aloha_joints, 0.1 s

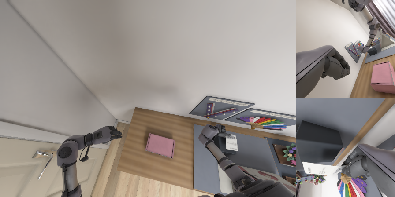R joints -23 29 79 -30 -78 -16, 150 -651 920, -58 -82 -3, 50 -32 -80, 0, tips 13 41 124, 21 49 125, 5 44 68, -11 40 61, -27 38 55. L joints -1 21 121 95 -87 -60, 362 111 1104, 0 -62 -79, 0 79 -62, 0, tips 15 -41 124, 21 -51 126, 5 -49 125, -12 -42 60, -27 -38 55. Torso joints 786. Base. Camera 223 -21 1722, 46 -15 -87, -32 -95 0
[-0.020, 0.372, 2.111, 1.665, -1.511, -1.053, 0.00, 0.015, -0.041, 0.124, 0.021, -0.051, 0.126, 0.005, -0.049, 0.125, -0.012, -0.042, 0.060, -0.027, -0.038, 0.055, -0.402, 0.506, 1.378, -0.519, -1.353, -0.278, 0.00, 0.013, 0.041, 0.124, 0.021, 0.049, 0.125, 0.005, 0.044, 0.068, -0.011, 0.040, 0.061, -0.027, 0.038, 0.055, 0.786, 0.000, 0.000, 0.000]

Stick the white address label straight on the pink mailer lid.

[-0.020, 0.372, 2.112, 1.664, -1.511, -1.053, 0.00, 0.016, -0.044, 0.123, 0.021, -0.048, 0.124, 0.005, -0.048, 0.125, -0.011, -0.042, 0.060, -0.027, -0.039, 0.055, -0.504, 0.548, 1.528, -0.510, -1.420, -0.215, 0.00, 0.018, 0.057, 0.118, 0.020, 0.034, 0.119, 0.005, 0.044, 0.065, -0.011, 0.041, 0.059, -0.027, 0.038, 0.054, 0.786, 0.000, 0.000, 0.000]
